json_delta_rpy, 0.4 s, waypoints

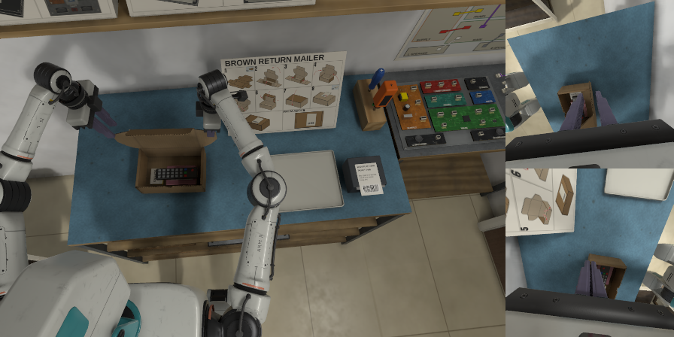R 614 -150 185, -1 13 -99, -100 -3 1, 2. L 611 157 228, -1 -14 -99, 100 0 -1, 30. Base. Camera 122 -264 1141, 35 -2 -94, -3 -100 1

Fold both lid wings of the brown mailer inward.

{"right": {"position": {"x": -0.1, "y": 0.3, "z": -0.1}, "rotation": {"roll": 0.0, "pitch": 0.1, "yaw": 0.1}, "grip": 0.00}, "left": {"position": {"x": 2.0, "y": -3.3, "z": -26.6}, "rotation": {"roll": 0.0, "pitch": -0.4, "yaw": 0.7}}, "base": {"forward": 0.2, "left": 0.1, "turn_left": 0.0}}
